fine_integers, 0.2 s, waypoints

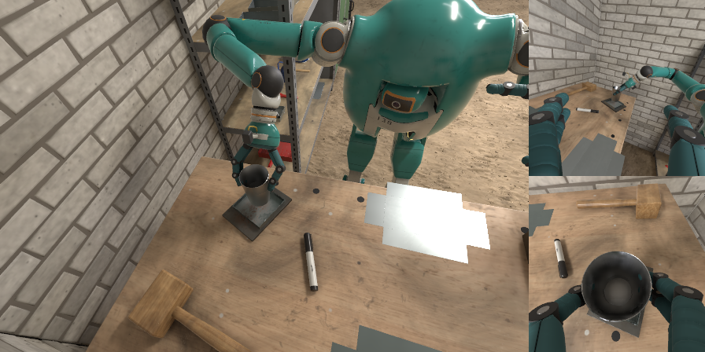R 513 -333 114, 64 -2 -76, -4 -100 0, 60, tips 0 -39 145, 12 38 147, -12 38 146. L 399 129 280, 29 -95 -7, -94 -30 13, 126, tips 0 75 145, 12 -74 147, -12 -74 147. Camera 852 -118 640, -54 -30 -79, -31 94 -14
51336,-33257,11427,29386,-584,10750,5996,0,-3946,14513,1151,3762,14676,-1152,3758,14644,39873,12948,28045,15291,-9798,12947,12610,0,7514,14545,1152,-7409,14653,-1151,-7409,14653

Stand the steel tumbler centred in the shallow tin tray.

51389,-33344,11271,29377,-593,10750,4491,0,-3190,14413,1151,3073,14648,-1151,3261,14576,39917,12941,28035,15296,-9800,12945,12610,0,7515,14544,1152,-7410,14652,-1152,-7410,14652
